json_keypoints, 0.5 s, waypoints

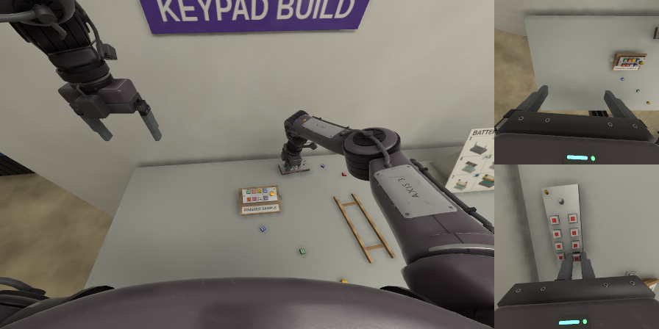R 631 -201 41, 0 0 -100, -98 -19 0, 15. L 432 276 431, 0 0 -100, 0 -100 0, 110. Base. Head 0 51. Camera 133 1 694, 62 0 -78, 0 -100 0
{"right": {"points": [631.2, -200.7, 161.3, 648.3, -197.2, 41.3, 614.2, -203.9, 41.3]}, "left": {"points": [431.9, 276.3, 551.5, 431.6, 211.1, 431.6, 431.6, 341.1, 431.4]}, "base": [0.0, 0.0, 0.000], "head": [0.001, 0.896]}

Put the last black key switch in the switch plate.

{"right": {"points": [630.7, -200.0, 151.4, 640.6, -197.9, 31.4, 621.0, -201.9, 31.4]}, "left": {"points": [431.6, 276.0, 551.6, 431.3, 210.9, 431.7, 431.3, 340.9, 431.5]}, "base": [-0.1, -0.1, 0.000]}
